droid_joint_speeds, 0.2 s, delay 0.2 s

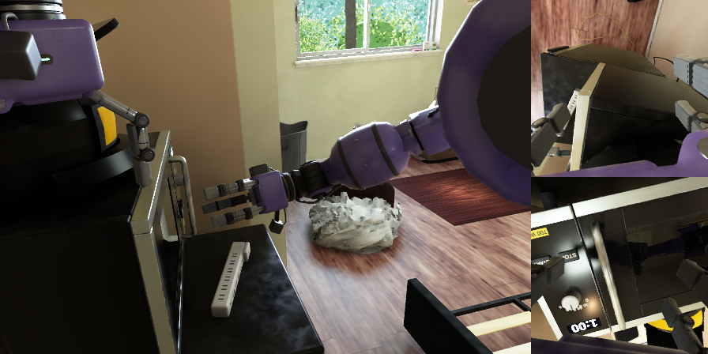R joints 126 64 -106 78 -139 -40 -103, 796 19 129, 30 95 -7, -86 30 42, 128. L joints 162 92 -89 103 117 -110 48, 549 264 310, 0 0 -100, 0 100 0, 128. Torso joints 179. Camera 173 295 451, 77 -53 -36, -59 -81 -7

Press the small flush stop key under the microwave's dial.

[0.00, -0.18, 0.03, -0.16, 0.00, 0.03, 0.04, 0.00, 0.00, 0.00, 0.00, 0.00, 0.00, 0.00, 0.00, 0.00, 0.000]
